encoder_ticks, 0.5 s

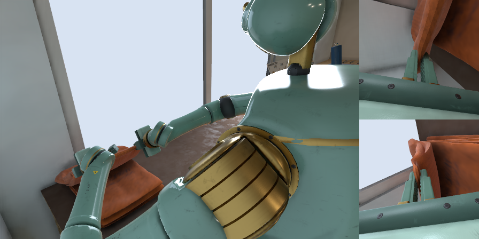R joints 76 13 -91 87 41 -95 29, 624 -32 184, 84 -9 -54, -53 5 -84, 7. L joints 46 32 -45 97 32 -69 -27, 646 196 186, 84 -9 -53, -53 5 -84, 8. Torso joints 362. Base. Camera -43 449 632, 61 -69 -39, -76 -65 -5
2912,2194,1016,3034,2518,970,2373,7,2571,2418,1533,3157,2416,1264,1735,8,362,0,0,2048

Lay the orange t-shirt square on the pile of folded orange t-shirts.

2862,2202,1005,3078,2496,928,2421,4,2507,2441,1529,3205,2378,1267,1766,5,362,0,0,2048
